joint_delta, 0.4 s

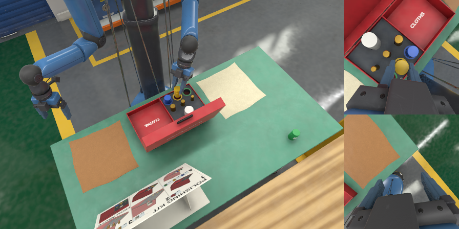R joints 36 -10 121 5 -101 -26, 354 -389 980, 20 -3 -98, -15 -99 0, 94. L joints -8 -47 126 15 -55 -35, 229 146 914, 37 -27 -89, -60 -80 0, 32. Torso joints 821. Base. Camera 882 91 1843, -48 1 -88, 9 100 -4

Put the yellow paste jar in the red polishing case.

L493504483499514503490 B500500500
